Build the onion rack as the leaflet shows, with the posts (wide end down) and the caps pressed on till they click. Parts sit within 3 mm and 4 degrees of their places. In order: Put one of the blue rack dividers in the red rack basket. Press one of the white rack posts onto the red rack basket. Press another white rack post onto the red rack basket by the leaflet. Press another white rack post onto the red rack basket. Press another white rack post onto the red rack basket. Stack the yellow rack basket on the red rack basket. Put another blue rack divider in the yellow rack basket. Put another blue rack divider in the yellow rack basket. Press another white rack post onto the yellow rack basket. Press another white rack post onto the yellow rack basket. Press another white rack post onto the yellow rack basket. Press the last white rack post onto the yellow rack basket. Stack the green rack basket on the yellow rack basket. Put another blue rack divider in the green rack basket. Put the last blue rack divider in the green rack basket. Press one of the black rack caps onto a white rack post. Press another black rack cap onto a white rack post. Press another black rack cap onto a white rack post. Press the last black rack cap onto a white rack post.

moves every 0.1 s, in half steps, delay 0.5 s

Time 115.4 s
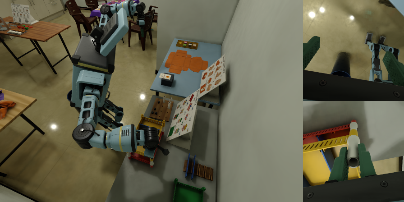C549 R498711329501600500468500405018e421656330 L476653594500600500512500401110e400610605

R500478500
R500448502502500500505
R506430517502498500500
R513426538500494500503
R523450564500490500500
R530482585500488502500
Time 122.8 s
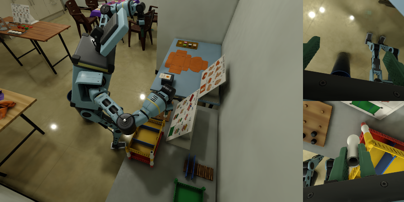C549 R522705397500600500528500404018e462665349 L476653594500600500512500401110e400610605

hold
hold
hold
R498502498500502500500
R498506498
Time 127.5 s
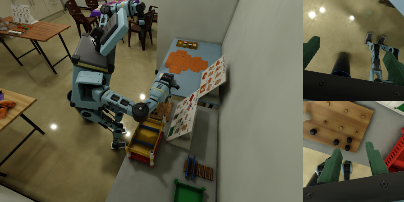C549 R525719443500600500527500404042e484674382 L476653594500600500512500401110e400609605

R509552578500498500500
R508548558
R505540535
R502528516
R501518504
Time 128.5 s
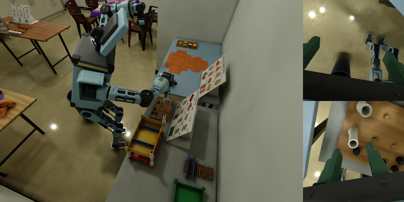C549 R529743479499600500528500404042e488684414 L476653594500600500512500401110e400610605

R504538499
R502550500
R500548500
R500536500
R500522500
hold
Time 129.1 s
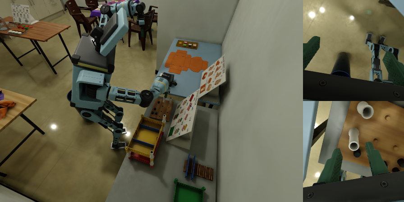C549 R529746479499600500528500404042e487685415 L476653594500600500512500401110e400610605

R500502500
R500500500500500498460
R500500500500500500460
R500502500500500500464
hold
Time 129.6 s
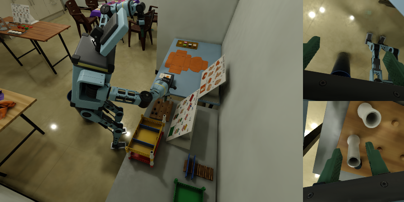C549 R529756479499600500528500404042e486689417 L476653594500600500512500401110e400610605

hold
hold
hold
hold
R495472493500502500500
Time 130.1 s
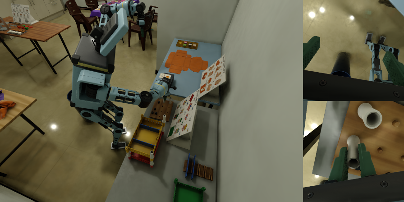C549 R529756479500600500528500404018e486689417 L476653594500600500512500401110e400610605

R488442486500504500500
R472426470500508500500
R453430451500510502500
R444436439500510502500
R439444434500510502500
R437446434500512502500e482492416
R437446434500512502500
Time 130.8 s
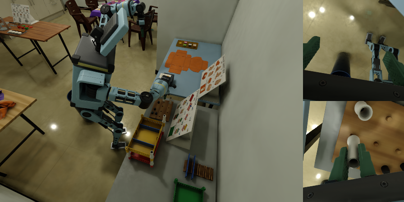C549 R526746475501600500525500403018e487685409 L476653594500600500512500401110e400610605

R435448432500510502500
R435446432500510502500
R437446432500510502500
R437446432500510502500
R437448432500512502500
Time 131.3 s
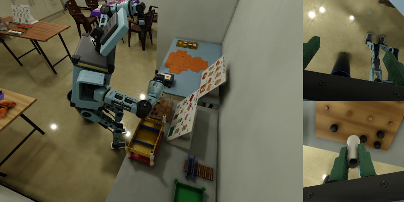C549 R510730458501600500515500401018e484682385 L476653594500600500512500401110e400610605

R438448430500512502500
R440452426500510502500
R443456423500510502500
R448462417500510502500
R450466412500512502500
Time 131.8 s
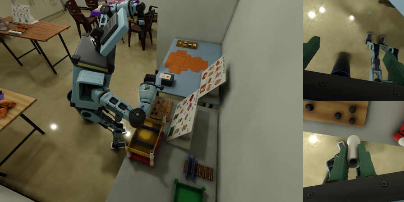C549 R493716439501600500505500400018e475675365 L476653594500600500512500401110e400610605

R453474406500512502500
R458478403498510500500
R464484402498510500500
R468490400500510500500
R471496399500510500500
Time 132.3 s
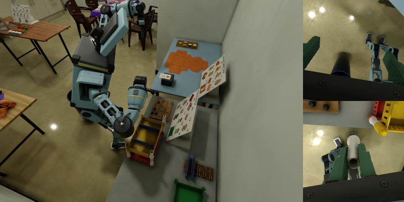C549 R479704417501600500495500400018e457667345 L476653594500600500512500401110e400610605

R473498395500512500500e365458484
R473498397500512500500e375462498
R475498397498510500500e390464508
R473500395498510500500e401470516
R475500395498510500500e413478517
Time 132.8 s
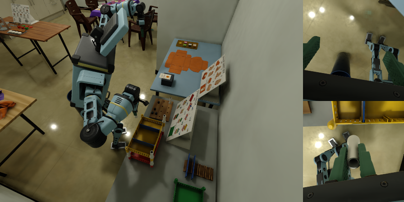C549 R469701390501600500486500401018e421655330 L476653594500600500512500401110e400610605

R475500395498512500500e426480519
R474506399498510500500e441490518
R477512420498508500500e459494514
R484518443500506500500
R493522469
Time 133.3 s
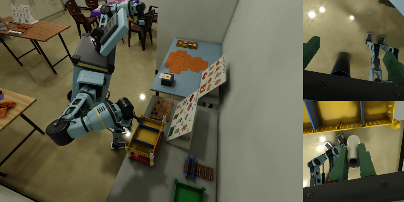C549 R462701362501600500476500403018e392646331 L476653594500600500512500401110e400610605

R500518488498502500500
R500510498
hold
R500500502
hold
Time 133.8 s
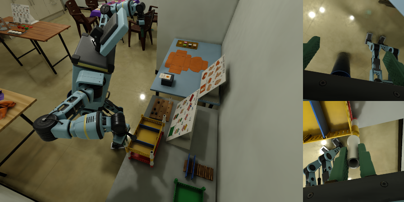C549 R458704343501600500469501405018e381644334 L476653594500600500512500401110e400610605

hold
R502504502502500500500
R501506504502500502500
R499510504
R500510502
R500512500
R500512500
